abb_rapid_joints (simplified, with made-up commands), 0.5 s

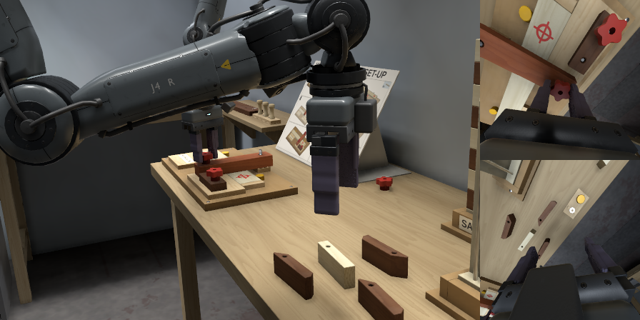R joints 12 -4 -27 97 6 -110 22, 451 -49 999, 0 0 -100, 0 -100 0, 94. L joints -31 93 -71 118 14 -25 -120, -17 464 881, 0 0 -100, -43 -90 0, 37. Torso joints 756. Base. Camera 610 -675 1222, -41 87 -27, 91 41 -6
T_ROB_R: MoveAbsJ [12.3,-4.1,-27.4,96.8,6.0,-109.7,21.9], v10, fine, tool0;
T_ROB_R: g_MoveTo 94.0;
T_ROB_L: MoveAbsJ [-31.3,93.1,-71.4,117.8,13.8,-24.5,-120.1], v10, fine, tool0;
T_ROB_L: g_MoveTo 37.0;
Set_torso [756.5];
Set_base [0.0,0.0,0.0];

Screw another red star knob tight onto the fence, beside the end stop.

T_ROB_R: MoveAbsJ [12.3,-4.2,-27.4,96.8,6.0,-109.7,22.0], v10, fine, tool0;
T_ROB_L: MoveAbsJ [-31.7,93.2,-71.2,117.7,14.5,-24.3,-137.4], v10, fine, tool0;
T_ROB_L: g_MoveTo 0.4;
Set_base [0.0,0.2,0.0];
